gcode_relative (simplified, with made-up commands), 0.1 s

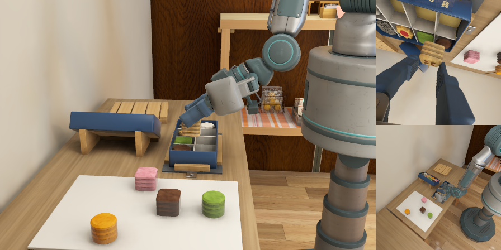R 368 495 118, 76 21 -61, -27 96 1, 43. Base. Camera 39 1263 416, 37 -86 -35, -92 -39 0

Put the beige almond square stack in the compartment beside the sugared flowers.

G91 G1 X-1.3 Y-19.7 Z-0.8 A-0.1 B0.0 C0.8 S42.3
